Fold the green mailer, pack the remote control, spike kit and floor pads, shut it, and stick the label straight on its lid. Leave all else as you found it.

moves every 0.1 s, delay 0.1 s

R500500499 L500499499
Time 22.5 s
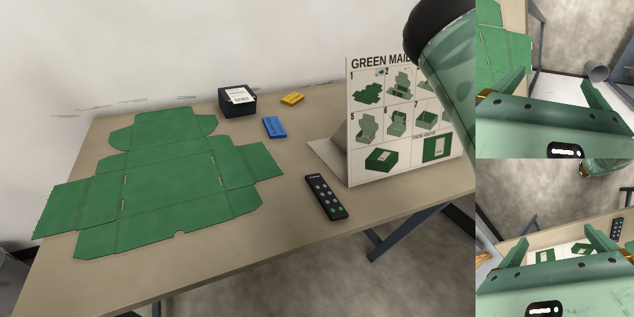C544 R623545298501600500403501476110e555510309 L370558299500600499403500476110e367522229

R500498499 L500497499
R501492499e501495498 L500492499e501494498
R501486498501500500500e502490496 L501485498501500500500e502486498
R501481497e501485494 L501479498e504479497
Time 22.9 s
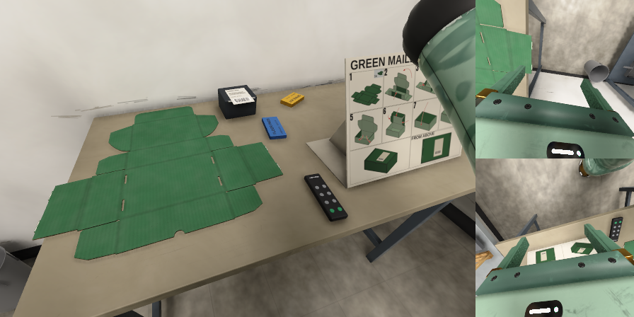C544 R623545299501600500403501476110e555511310 L369557299500600500403500476110e367523230

R500477497e501481492 L501476498e505477499
R500475500e501479492 L500474499e505477500
R500475500e501479492 L500475499e505477500
R501476499e500479492 L500476499e505476499
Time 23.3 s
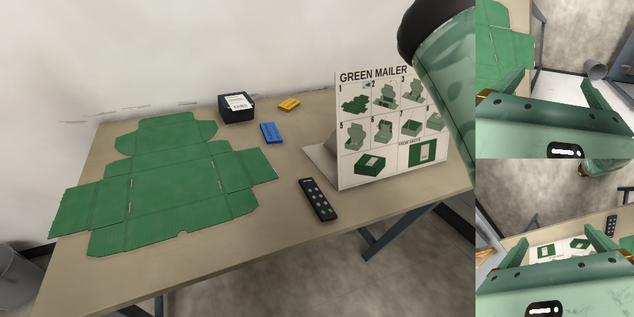C544 R622543303501600501403501476110e554512311 L368555303500600500403500476110e368522234

R500477499e500480493 L500477500e505476499
R500477500e500480493 L500477500e505476499
R500478500e500480493 L500478500e505476499
R500477499e501479493 L501477499e505476500
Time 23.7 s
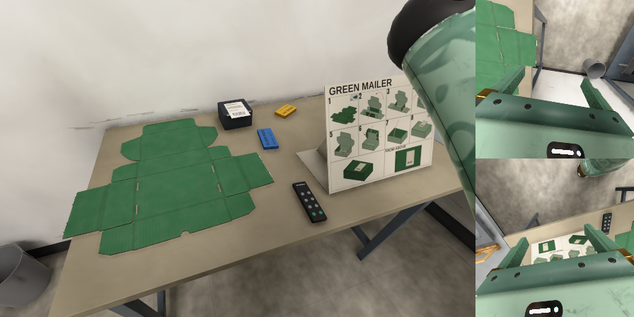C544 R621543307501600501403501476110e553512312 L367556308501600500403501476110e369520238

R500477499e501480493 L501477499e505477499
R501481500e501483494 L500481500e504481500
R500482501e501484495 L500482500e504481500
R500482500e500483495 L500482500e504481500
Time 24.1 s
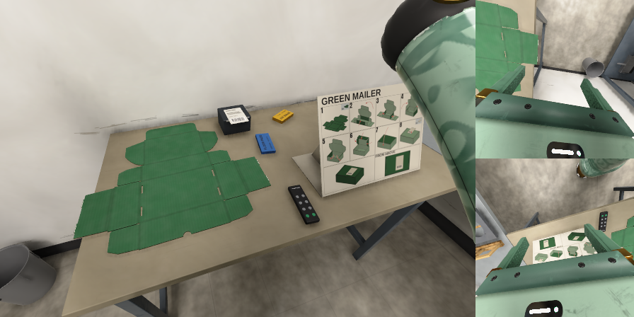C544 R620544312500600501403501476110e552514314 L366556312500600500403500476110e370521243

R500481499e500483495 L500481500e504481501
R500479500e501481495 L500479500e505479501
R500480501e501483495 L500481500e504480501
R500485501e500487497 L500486500e503483501
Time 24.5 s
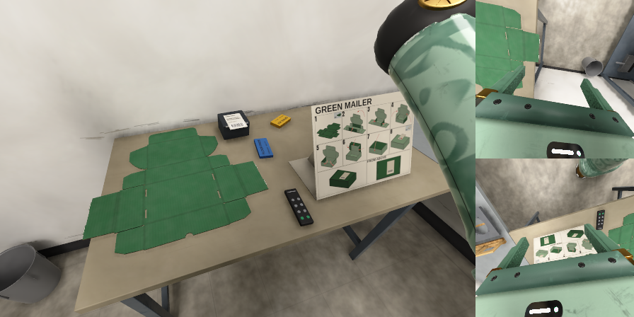C544 R619544315500600501403501476110e551515315 L365556316500600500403500476110e372521246

R500492500499500500500e500493499 L500492501499500500500e503490501
L500497500
hold
hold
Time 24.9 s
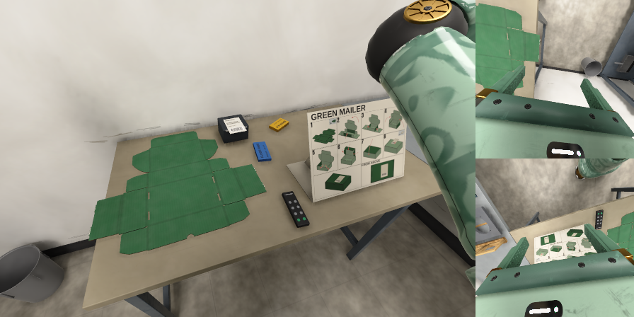C543 R618547318500600500403500476110e551518317 L365560318501600499403500476110e372522249

L500498500
hold
hold
R501499498499501500500
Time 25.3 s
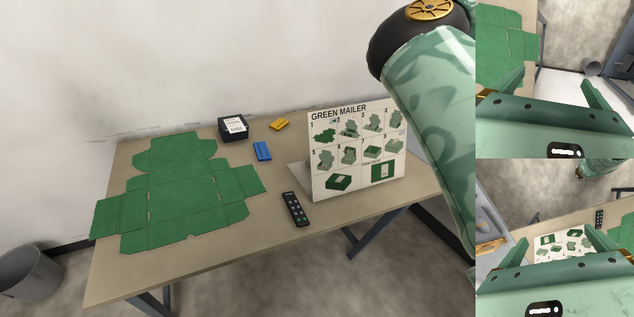C544 R619547318500600500403500476110e551517316 L365559318500600499403500476110e372522249

R502499494498503499500
R503499489496504498500 L500499499
R504499483493506497500
R505498479491509496500e504516505
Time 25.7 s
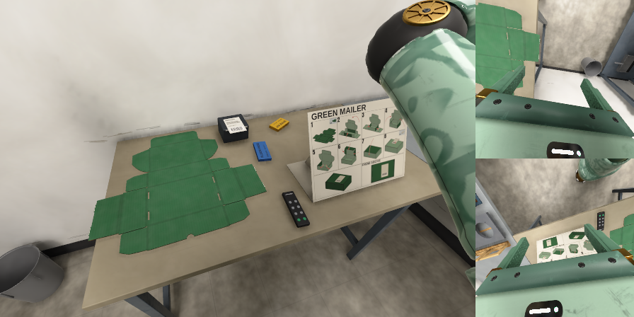C544 R619547315502600497402501479110e551518317 L365559318500600499403500476110e372522249

R505497475490511494500
R504495471488513493500
R503492467486515492500e506521505
R500489464484517491500e508525505
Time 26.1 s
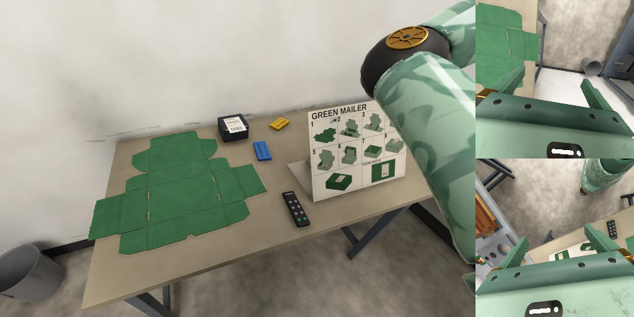C544 R621544303509597478400509497110e553524318 L365559318500600499403500476110e372522249

R497486463482519490500e508527504
R492481462481521487500e509529503
R486478462481523485500e510533502
R479475465481525483500e510535501
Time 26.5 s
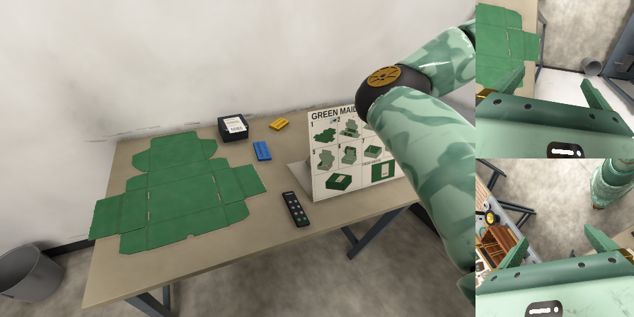C544 R619538287515586451406528521110e556536320 L365559318500600499403500476110e372522249

R473473468480526481500e513537498
R465473473480527478500e513540496
R457474478480528475500e514541493
R449478485480528473500e515543490
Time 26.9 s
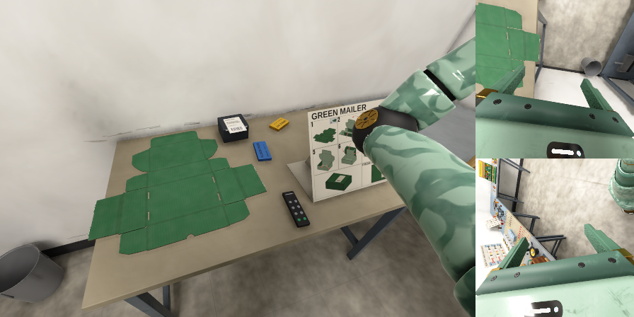C544 R606527274514563424433563540110e561552320 L365559318500600499403500476110e372522249

R442484492481528470500e517544487
R436492497482527466500e519544483
R430501502482526463500e521543479
R427509505483523464500e522538477
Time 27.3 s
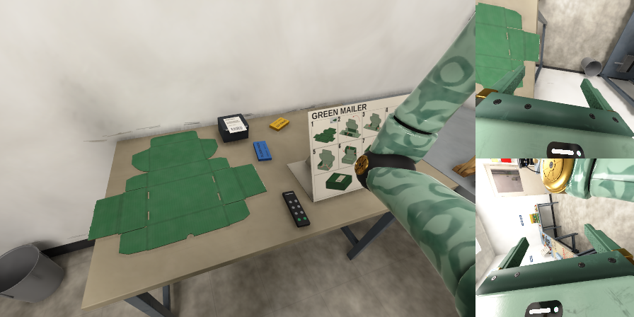C544 R580521271504536407488593535110e568570314 L365559318500600499403500476110e372522249

R429514507485519468500e523528479
R433515508487515475500e524516483
R435513509488512483500e524505489
R437509511488512491500e523494495
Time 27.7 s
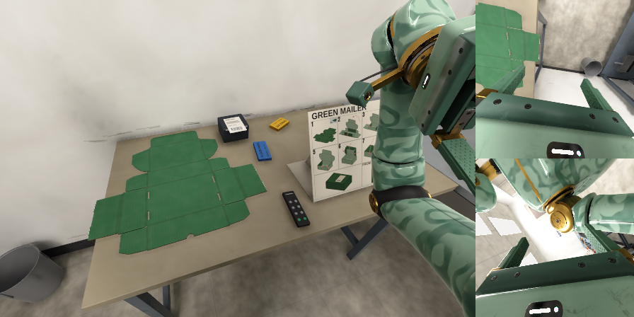C544 R551527275492515401536593511110e577583306 L365559318500600499403500476110e372522249

R438506515488515497500e523487499
R437507519489518500500e524482501
R437511524490522502500e523480501
R436515529490525505500e520480500
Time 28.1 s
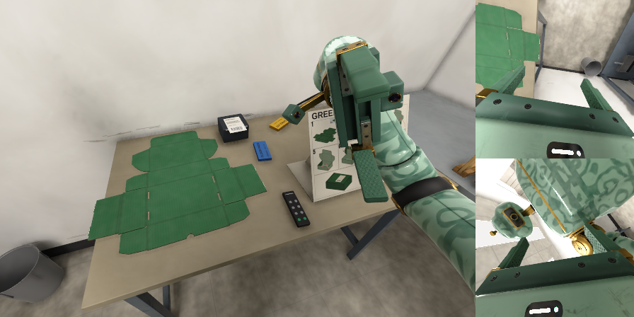C544 R524531281473499404541591488110e586578305 L365559318500600499403500476110e372522249

R438514530492527509500e514483501
R441510529494527512500e507487503
R443504527496527514500e500491505
R444499526497527515500e495493506
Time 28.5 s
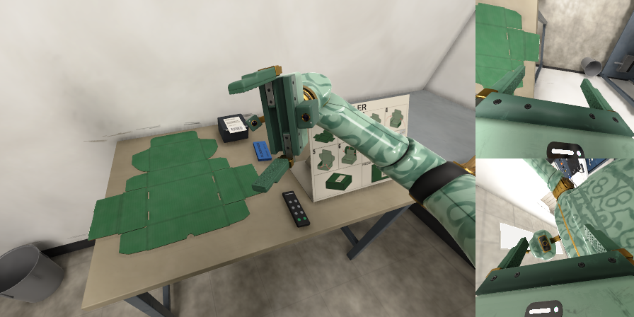C544 R498536293442482420519592466110e590572306 L365559318500600499403500476110e372522249

R445497525498527514500e490494507
R446498525499528511500e487496507
R448503525499528507500e486496507
R449509525500528503500e485496508
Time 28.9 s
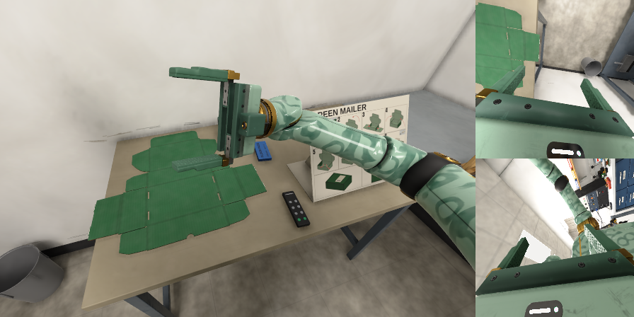C544 R474536304421468447488592462110e586570309 L365559318500600499403500476110e372522249

R451517525501528497500e484495508
R455524524501526492500e484493508
R460530522500524487500e484491508
R465536519498521482500e484488508
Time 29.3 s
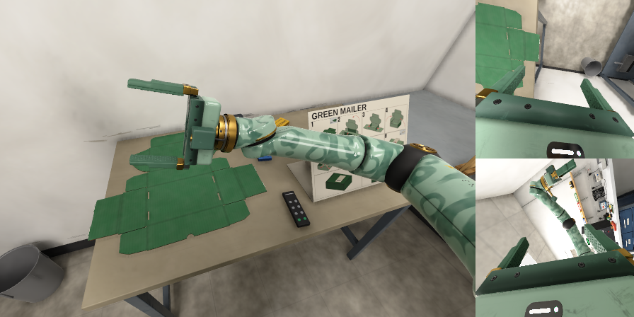C544 R454545314406474479481593469110e578568313 L365559318500600499403500476110e372522249

R471539516495518477500
R478540511490515475500
R486538506485513474500e484477509
R494536501482512474500e486474509
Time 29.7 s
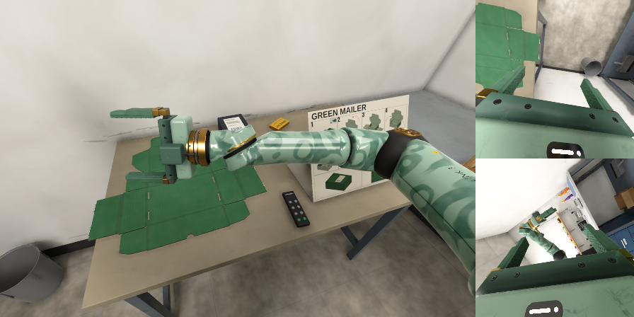C544 R443562320400505504503592462110e571562316 L365559318500600499403500476110e372522249

R501534496481511474500e487471508
R507531494481510475500e488470506
R513528491482510475500e489469504
R518527490483510476500e491470503
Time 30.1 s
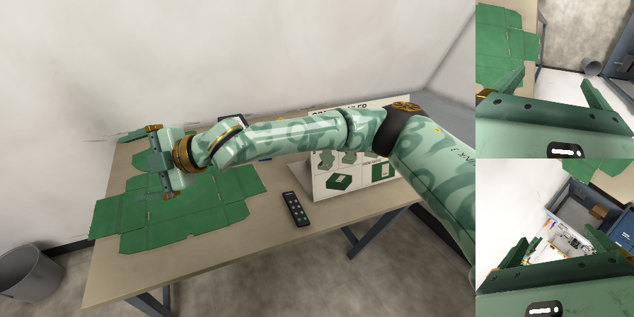C544 R443575318408539511524575439110e566550319 L365559318500600499403500476110e372522249

R522525489485510476500e491471502
R525523488487511476500e491473501
R528519488489511477500e490472499
R530516488490510478500e493476499
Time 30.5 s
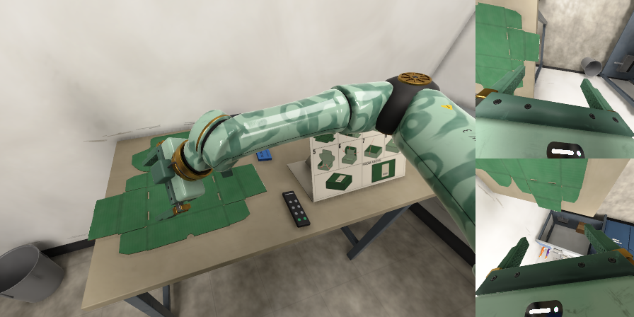C544 R454587313433573512535545418110e562539320 L365559318500600499403500476110e372522249

R531514489491509479500
R531512490493508480500
R530507491495508481500
R529505490496507482500e493483497
